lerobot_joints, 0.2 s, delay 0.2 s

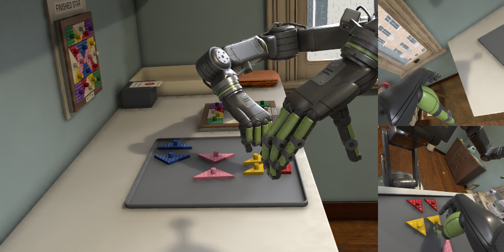R joints 84 29 -85 73 121 -87 -85, 474 -90 817, -1 -1 -100, -62 78 0, 13, tips 15 27 124, 15 67 125, 6 43 74, -10 40 66, -21 39 59. L joints 69 59 -38 109 65 -96 35, 498 318 970, 0 0 -100, -100 0 0, 96, tips 15 12 123, 21 -106 124, 4 -106 125, -13 -107 122, -28 -104 102. Torso joints 286. Base. Camera 709 846 1223, -8 -94 -33, -99 11 -8
{"right_j1.pos": 83.7, "right_j2.pos": 28.6, "right_j3.pos": -85.1, "right_j4.pos": 73.3, "right_j5.pos": 121.0, "right_j6.pos": -87.0, "right_j7.pos": -85.1, "right_grip.pos": 14, "right_thumb_x.pos": 15.4, "right_thumb_y.pos": 26.9, "right_thumb_z.pos": 124.3, "right_index_x.pos": 15.1, "right_index_y.pos": 67.1, "right_index_z.pos": 125.4, "right_middle_x.pos": 6.5, "right_middle_y.pos": 43.4, "right_middle_z.pos": 73.8, "right_ring_x.pos": -9.8, "right_ring_y.pos": 40.0, "right_ring_z.pos": 66.2, "right_little_x.pos": -21.1, "right_little_y.pos": 38.7, "right_little_z.pos": 59.4, "left_j1.pos": 69.4, "left_j2.pos": 59.1, "left_j3.pos": -38.2, "left_j4.pos": 108.6, "left_j5.pos": 65.0, "left_j6.pos": -96.5, "left_j7.pos": 35.4, "left_grip.pos": 100, "left_thumb_x.pos": 15.0, "left_thumb_y.pos": 12.0, "left_thumb_z.pos": 123.1, "left_index_x.pos": 21.1, "left_index_y.pos": -105.6, "left_index_z.pos": 124.2, "left_middle_x.pos": 4.0, "left_middle_y.pos": -106.2, "left_middle_z.pos": 125.3, "left_ring_x.pos": -12.6, "left_ring_y.pos": -106.9, "left_ring_z.pos": 121.5, "left_little_x.pos": -28.1, "left_little_y.pos": -104.4, "left_little_z.pos": 102.2, "t1.pos": 286.3, "forward.pos": 0.0, "left.pos": 0.0, "turn_left.pos": 0.0}

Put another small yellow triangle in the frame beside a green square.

{"right_j1.pos": 82.3, "right_j2.pos": 25.2, "right_j3.pos": -85.2, "right_j4.pos": 70.0, "right_j5.pos": 120.0, "right_j6.pos": -87.3, "right_j7.pos": -88.4, "right_grip.pos": 14, "right_thumb_x.pos": 15.6, "right_thumb_y.pos": 26.8, "right_thumb_z.pos": 124.3, "right_index_x.pos": 14.8, "right_index_y.pos": 66.5, "right_index_z.pos": 125.0, "right_middle_x.pos": 6.4, "right_middle_y.pos": 43.4, "right_middle_z.pos": 73.9, "right_ring_x.pos": -9.9, "right_ring_y.pos": 39.9, "right_ring_z.pos": 66.2, "right_little_x.pos": -20.7, "right_little_y.pos": 38.7, "right_little_z.pos": 59.3, "left_j1.pos": 69.4, "left_j2.pos": 59.1, "left_j3.pos": -38.2, "left_j4.pos": 108.6, "left_j5.pos": 65.1, "left_j6.pos": -96.5, "left_j7.pos": 35.4, "left_grip.pos": 100, "left_thumb_x.pos": 15.0, "left_thumb_y.pos": 11.9, "left_thumb_z.pos": 123.1, "left_index_x.pos": 21.1, "left_index_y.pos": -105.6, "left_index_z.pos": 124.2, "left_middle_x.pos": 4.0, "left_middle_y.pos": -106.2, "left_middle_z.pos": 125.3, "left_ring_x.pos": -12.6, "left_ring_y.pos": -106.9, "left_ring_z.pos": 121.5, "left_little_x.pos": -28.2, "left_little_y.pos": -104.4, "left_little_z.pos": 102.2, "t1.pos": 286.4, "forward.pos": 0.0, "left.pos": 0.0, "turn_left.pos": 0.0}
